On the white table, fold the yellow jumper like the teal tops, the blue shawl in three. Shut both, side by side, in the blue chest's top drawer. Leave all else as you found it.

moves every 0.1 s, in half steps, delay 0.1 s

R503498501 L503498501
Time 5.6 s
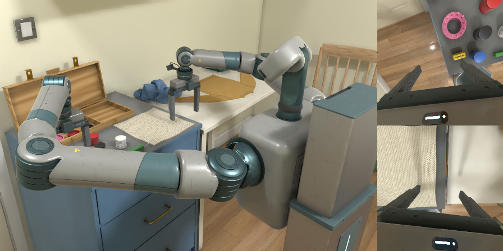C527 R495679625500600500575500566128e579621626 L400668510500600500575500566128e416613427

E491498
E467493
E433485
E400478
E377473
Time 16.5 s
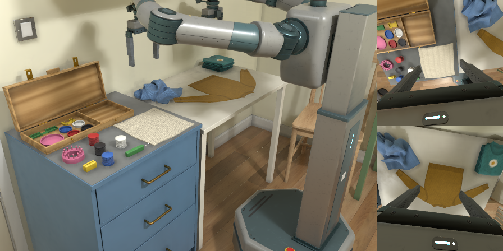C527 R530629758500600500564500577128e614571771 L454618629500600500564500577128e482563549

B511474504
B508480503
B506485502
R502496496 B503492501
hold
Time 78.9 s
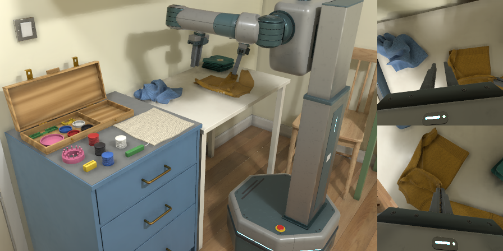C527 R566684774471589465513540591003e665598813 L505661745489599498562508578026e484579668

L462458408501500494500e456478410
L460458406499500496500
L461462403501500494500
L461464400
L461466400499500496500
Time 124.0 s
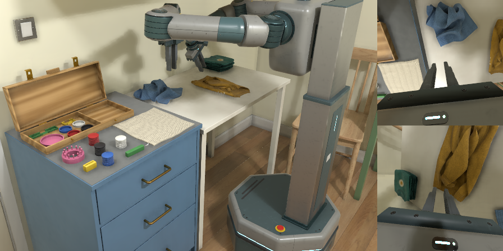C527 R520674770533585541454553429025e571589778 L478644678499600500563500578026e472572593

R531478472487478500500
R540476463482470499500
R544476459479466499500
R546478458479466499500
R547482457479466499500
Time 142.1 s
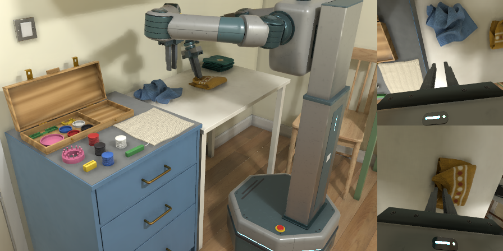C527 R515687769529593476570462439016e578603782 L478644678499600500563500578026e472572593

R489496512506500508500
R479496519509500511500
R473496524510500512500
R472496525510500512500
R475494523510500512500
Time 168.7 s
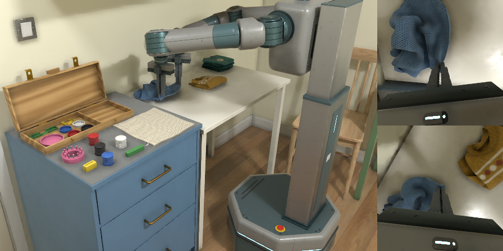C527 R485681735498600501599503484004e564594768 L464682694498600500590502456006e470591611

R513424500503528507500 L491424508506516508500e498460494
R511424501503528507500 L491424508506516508500
R511424501503528507500 L492422506506516508500
R511424501505528509500 L491424505503516507500
R511424501505528509500 L492424506503514507490
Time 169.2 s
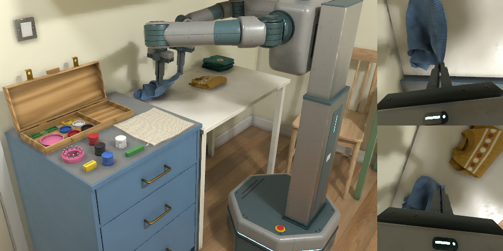C527 R488664735492600505593509464003e567583773 L461665695492600505583509446006e470582607

R507422502505524509500 L492424506505512509500
R505424503505520509500 L492422506506510511500
R505424503506516511500 L494424505509506511500
R504422505507514512500 L494424505509504511500e503466485
R504422505507512512500 L494424505509502511500e504462489
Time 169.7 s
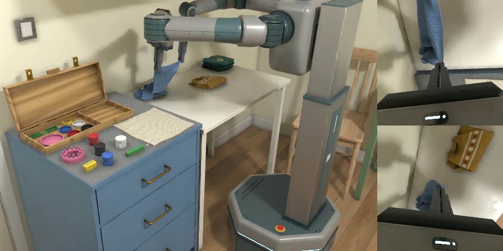C527 R488647736486598511584518450003e569572775 L459648696486598511578518440005e470575603

R504424505506512513500 L493422508507502512500e504464492
R504424505506512513500 L494422505507502512500
R502424506507512512500 L494422505507504512500
R501422504507512512500 L495422504509504511500
R501422504507510512500 L497424503509502511500
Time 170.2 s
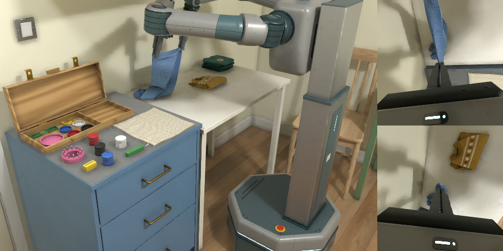C527 R488630737477596518577529443003e572561776 L457631698478596517575528440005e471568600

R501424504507508512500 L500424503509502511500
R502422506509504511500 L501422504507500512500
R504424505508502509500 L499422506507500512500
R504422505508500509500 L498422504509500511500e508468494
R503422503508500509500 L500424503509500511500
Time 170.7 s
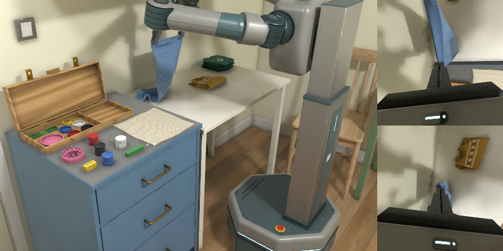C527 R488613737470592524572539442003e575551775 L456614698470592524572538441005e473561598

R501422504509500511500 L501422502509500511500
R501422504509502511500 L501422502509500511500
R501426504509502511500 L501424502508500509500
R503436503506500508500 L500434503506500508500
R503444503508500507500 L501450502503500507500
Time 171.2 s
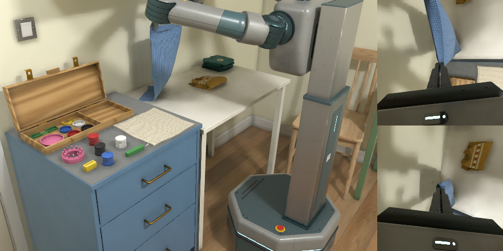C527 R488598738464589529569546444003e577544773 L456598699464588529568547444004e475556596

R504498499500500500500 L504496499501500502500
hold
L505494503503500500500
hold
R507496499
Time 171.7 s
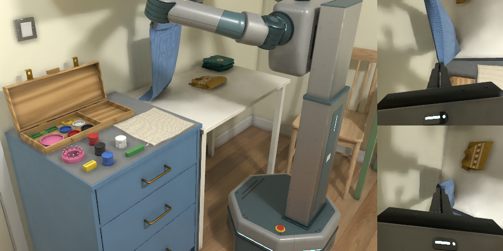C527 R488598738464589529569546444003e577544774 L456598698464589529568546443004e475556596

R504496502500500500500 L504496499500500500500
hold
hold
L503500500
L503506500
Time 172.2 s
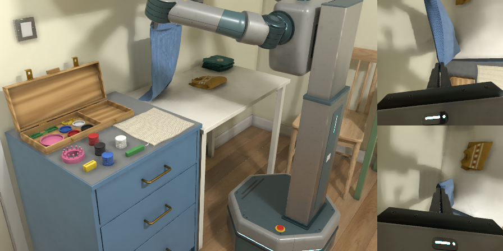C527 R488599738465589528569545444003e577544774 L456598698465589529568546443004e474556596

R504496502 L503514500
L504518499
hold
hold
L503496500
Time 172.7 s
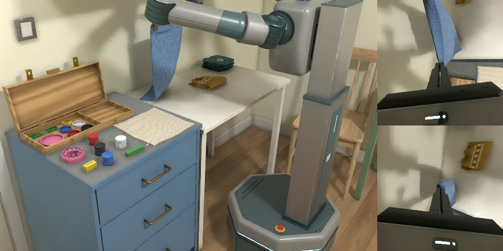C527 R488599738464589528569545444003e577544774 L456601699464589529568546443004e474558596

hold
R503496500 L503498500
hold
hold
hold
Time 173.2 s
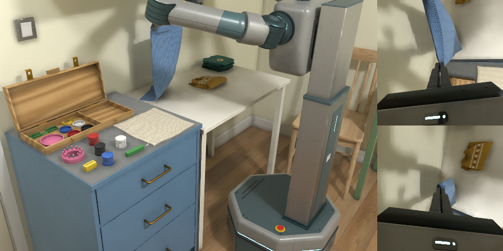C527 R488599738464589528569546444003e577544774 L456601698464589529568546443004e474558596

hold
hold
hold
hold
hold
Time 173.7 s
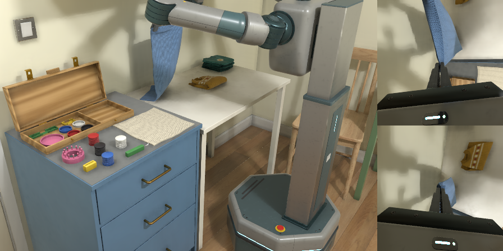C527 R488598738464589528569546444003e577544774 L456601698464589529568546443004e474558596

hold
hold
hold
hold
hold
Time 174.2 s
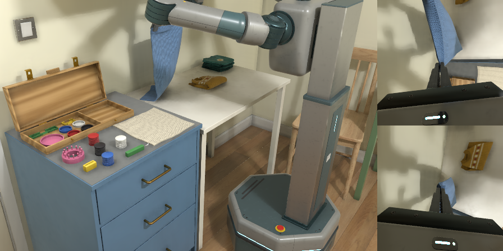C527 R488598738464589528569546444003e577544774 L456601698464589529568546443004e474558596

hold
hold
E500498
E502482
E505454
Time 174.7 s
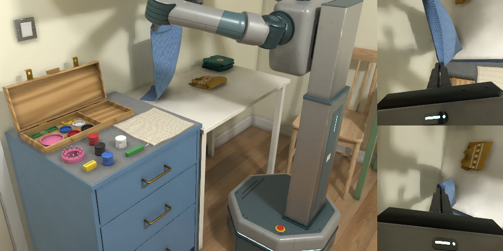C527 R488598738464589528569546444003e577544774 L456601698464589529568546443004e474558596

E509420
E513391
E515375
E515374
E513390
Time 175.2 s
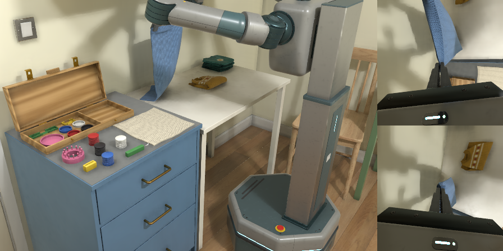C527 R488598738464589528569546444003e577544773 L456601698464589529568546443004e474558596

E509419
hold
hold
hold
hold
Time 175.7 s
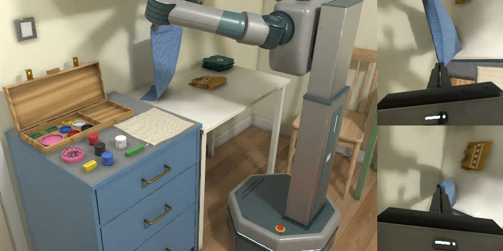C527 R488598738464589528569546444003e577544773 L456601698464589529568546443004e474558596

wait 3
R506508498 L504504499
R508520497 L508514497
R511536495 L510526493
R516544492 L513534491500498500500
R521546489499500498500 L517536486499498498500
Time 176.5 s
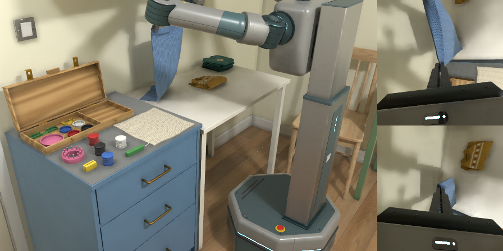C527 R489603737464589529569546444003e577546775 L457604698464589529568546443004e474560595

R523542485498500497500 L521534484498498497500
R528536481497500495500 L527530480497500495500
R534532475496502493500 L531528475494500494500
R539530472495502492500 L535526470493500493500
R542528470495500492500 L539526468493500493500
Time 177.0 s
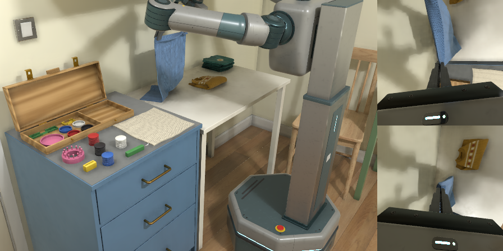C527 R494612733467591527570542443003e576550776 L462612694467591526570542443005e474563592

R544526469493500493500 L542524465495500492500
R544526469493500493500 L545524466493500493500e502506484
R542526470492500491500 L542524465492500491500e502504489
R542526470493500490500 L540524467492500491500e503502493
R542528470492500488500 L539524468491500489500
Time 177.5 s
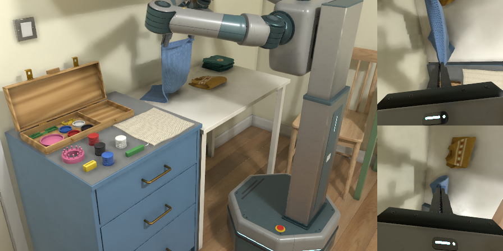C527 R503618726472594522573535441003e575553777 L471618686473594522573535441005e474564588

R541526471492500488500 L539524468491500489500
R541526471492500488500 L540526467491500489500
R541526471492502488500 L540526466491500489500
R541526468491502489500 L540524467491500489500
R541526468491500489500 L541524468491500489500
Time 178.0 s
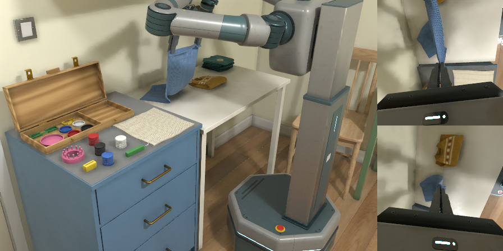C527 R511625719480597516575525439003e574557777 L479625679480597516575526439005e475566585

R541524468492500488500 L540524469491500489500
R541524471492500488500 L540524469491500489500
R536520474493500490500 L534520471492500491500
R527514480496500493500 L526514478493500493500
R517508489 L517506486
